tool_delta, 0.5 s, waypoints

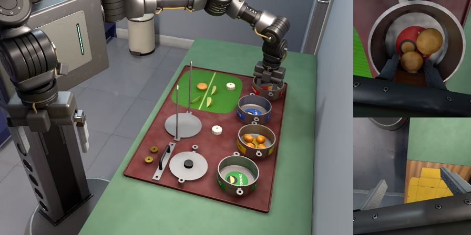R -243 506 510, 0 100 0, 100 0 2, 110. L 367 843 1167, -1 100 0, 87 1 -50, 51. Base. Camera 867, 0 64 77, 100 -1 0

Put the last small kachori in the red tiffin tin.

R500500500 L498492446500500503506 B500500500
